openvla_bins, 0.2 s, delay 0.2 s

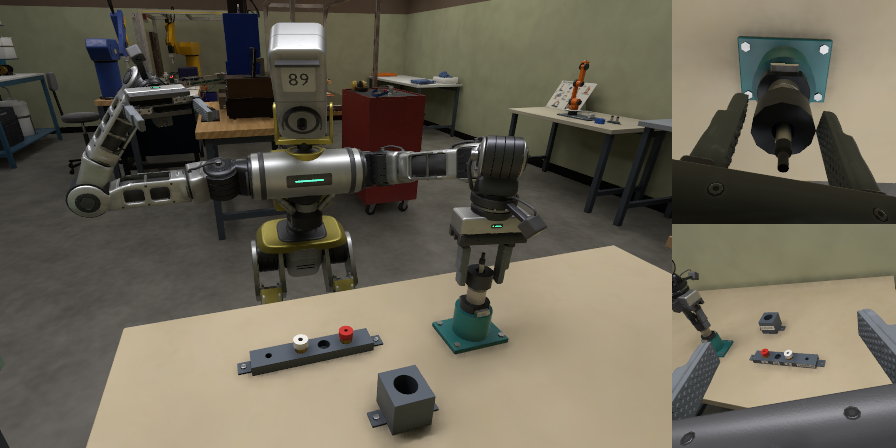R -294 -192 703, 60 52 -61, -80 28 -54, 110. L 247 89 659, 0 91 42, -100 4 -8, 55. Base. Camera 484, 0 -91 -42

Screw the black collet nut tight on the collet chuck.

128 128 128 128 128 128 255 128 128 128 128 128 128 4 128 128 128
